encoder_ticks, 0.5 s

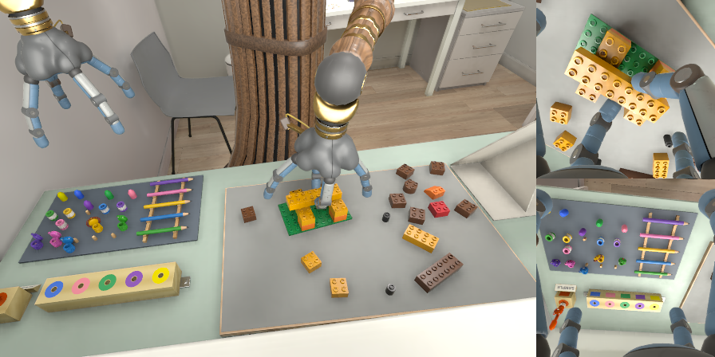R joints 35 43 -88 100 43 -98 -30, 585 -39 269, 0 0 -100, 0 100 0, 195, tips 0 -110 179, 109 0 179, 0 109 179, -109 0 179. L joints -44 -25 56 101 26 -85 25, 396 449 87, 3 -9 -100, -81 -58 3, 26, tips 0 23 177, 115 0 177, 0 -22 177, -115 0 177. Torso joints 612. Base. Camera 807 642 595, -55 -45 -71, -56 82 -9
2451,2534,1044,3186,2540,928,1708,195,0,-110,179,109,0,179,0,109,179,-109,0,179,1545,1765,2687,3193,2340,1076,2329,26,0,23,177,115,0,177,0,-22,177,-115,0,177,612,0,0,2048

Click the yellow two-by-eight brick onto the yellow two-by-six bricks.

2451,2534,1044,3185,2540,928,1708,195,0,-110,179,109,0,179,0,109,179,-109,0,179,1546,1766,2688,3188,2340,1080,2325,11,1,-1,162,115,0,177,-2,11,155,-115,0,177,612,0,0,2048
